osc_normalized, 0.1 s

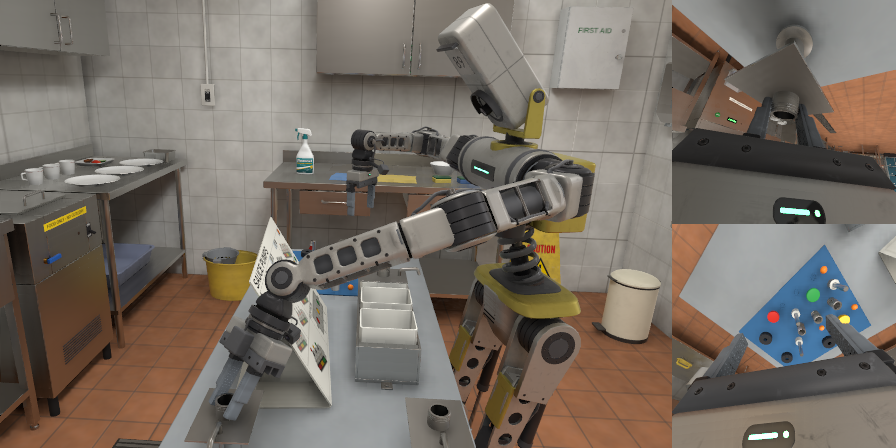R 312 -380 232, 0 0 -100, 67 74 0, 110. L 685 395 132, 49 33 -81, -56 83 0, 33. Base. Camera 629 1033 607, -16 -94 -29, -99 16 2

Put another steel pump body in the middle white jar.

[0.000, 0.000, 0.000, 0.000, 0.000, 0.000, -1.00, -0.098, -0.038, 0.086, -0.001, 0.002, 0.035, 0.58, 0.000, 0.000, 0.000]
